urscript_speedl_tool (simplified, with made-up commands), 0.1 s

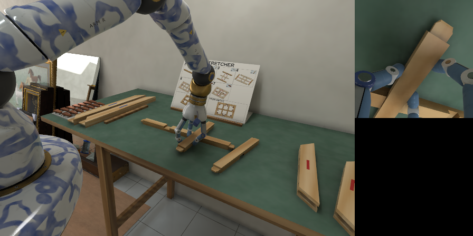R 58 374 705, -13 99 5, -84 -13 52, 47, tips 0 -23 148, 32 17 147, -31 17 146. Base. Camera 404, 1 38 92, 100 -3 0

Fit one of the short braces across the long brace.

speedl(in_tool([0.002, -0.011, 0.001, 0.00, 0.00, 0.00]), a=5)
rq_move(197)
set_thumb([0.000, 0.000, 0.000])
set_index([0.000, 0.000, 0.000])
set_middle([0.000, 0.000, 0.000])
set_base([0.000, 0.000, 0.00])
